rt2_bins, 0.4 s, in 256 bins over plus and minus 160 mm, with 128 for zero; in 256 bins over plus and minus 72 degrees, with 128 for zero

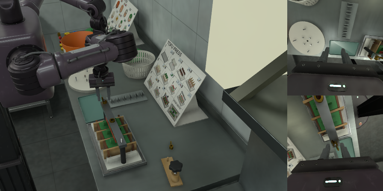R 347 80 174, 0 0 -100, -97 23 0, 34. L 409 320 231, 0 0 -100, 0 -100 0, 40. Base. Camera 124 -1076 1008, 28 77 -58, 94 -35 -2

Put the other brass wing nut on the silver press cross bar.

0 150 104 149 128 128 128 182 128 128 128 128 128 128 162 128 128 128
